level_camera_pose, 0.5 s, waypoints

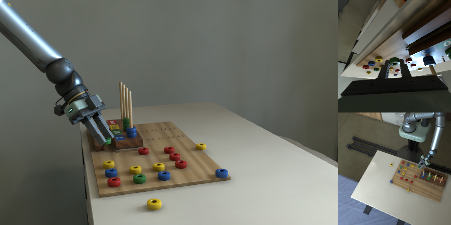R -181 307 962, 55 80 -24, 40 0 92, 28. Base. Camera 371, 0 24 97, 100 2 0
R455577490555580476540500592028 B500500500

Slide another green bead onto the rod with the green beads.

R464547519559580509486500599000
